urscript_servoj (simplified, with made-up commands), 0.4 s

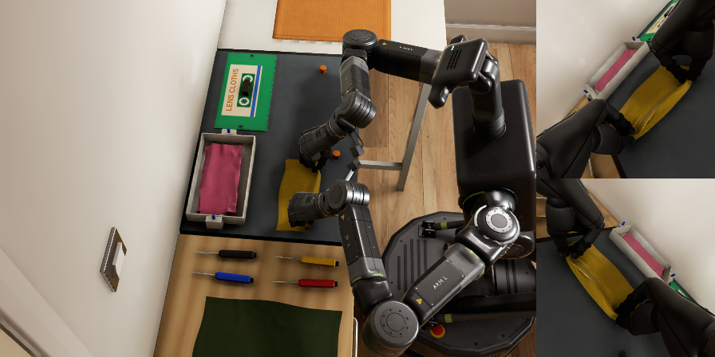R joints 96 27 -70 122 52 -98 72, 493 -27 17, -1 0 -100, 97 23 -1, 0, tips 15 34 126, 24 47 125, 7 51 127, -10 40 66, -21 39 60. L joints 112 52 -88 128 64 -74 63, 502 136 19, -1 0 -100, -96 29 0, 0, tips 16 -37 126, 24 -52 126, 7 -51 128, -10 -40 66, -21 -39 60. Torso joints 102. Base. Camera 463 919 1399, 9 -54 -84, -99 -11 -4
right: servoj([1.6716, 0.4713, -1.2255, 2.1358, 0.9110, -1.7148, 1.2505])
right: rq_move(255)
right: set_thumb([0.015, 0.034, 0.126])
right: set_index([0.024, 0.047, 0.125])
right: set_middle([0.007, 0.051, 0.127])
right: set_ring([-0.010, 0.040, 0.066])
right: set_little([-0.021, 0.039, 0.060])
left: servoj([1.9611, 0.9072, -1.5285, 2.2273, 1.1172, -1.2994, 1.0931])
left: rq_move(255)
left: set_thumb([0.016, -0.037, 0.126])
left: set_index([0.024, -0.052, 0.126])
left: set_middle([0.007, -0.051, 0.128])
left: set_ring([-0.010, -0.040, 0.066])
left: set_little([-0.021, -0.039, 0.060])
set_torso([0.102])
set_base([0.000, 0.000, 0.0000])

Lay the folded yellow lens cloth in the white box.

right: servoj([1.6939, 0.4649, -1.2116, 2.1296, 0.9204, -1.7278, 1.2427])
right: set_thumb([0.017, 0.055, 0.119])
right: set_index([0.022, 0.041, 0.121])
right: set_middle([0.006, 0.042, 0.122])
right: set_ring([-0.010, 0.040, 0.063])
right: set_little([-0.020, 0.039, 0.057])
left: servoj([1.9796, 0.9051, -1.5109, 2.2256, 1.1348, -1.3123, 1.0868])
left: rq_move(254)
left: set_thumb([0.016, -0.056, 0.120])
left: set_index([0.022, -0.043, 0.123])
left: set_middle([0.005, -0.040, 0.122])
left: set_ring([-0.010, -0.040, 0.063])
left: set_little([-0.021, -0.039, 0.057])
